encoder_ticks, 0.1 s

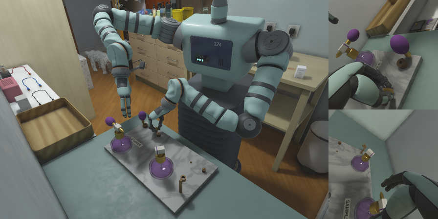R joints 104 73 -96 119 89 -47 50, 491 -136 181, 0 0 -100, 76 64 0, 71, tips 13 -2 105, 20 81 105, 5 81 105. L joints 52 13 -60 111 51 -109 88, 394 -89 38, 0 0 -100, -87 50 0, 5, tips 13 -30 104, 20 -49 105, 6 -48 105. Torso joints 225. Base. Camera 897 349 591, -65 -51 -57, -59 81 -4
3235,2877,959,3406,3064,1514,2618,71,13,-2,105,20,81,105,5,81,105,2639,2197,1364,3307,2631,805,3050,5,13,-30,104,20,-49,105,6,-48,105,225,0,0,2048

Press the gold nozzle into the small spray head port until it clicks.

3238,2867,958,3408,3046,1504,2660,71,13,-3,104,20,81,105,5,81,105,2642,2196,1372,3312,2642,793,3053,0,14,-40,101,19,-44,103,5,-43,103,225,0,0,2048
